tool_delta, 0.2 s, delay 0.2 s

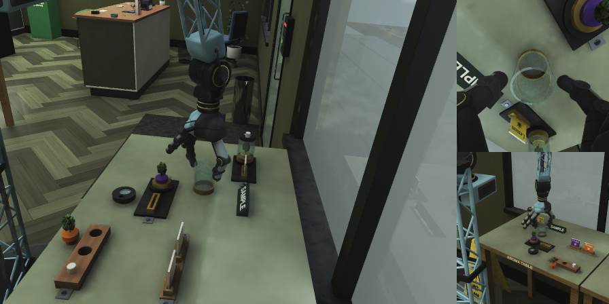R -27 507 873, 0 100 0, -73 0 69, 73, tips 0 -49 176, 30 125 157, 0 47 178, -30 125 157. Camera 1446, 4 46 89, 100 -8 0

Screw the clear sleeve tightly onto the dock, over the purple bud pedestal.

R500500501500500500481t500510500i500500500m500490500r500500500
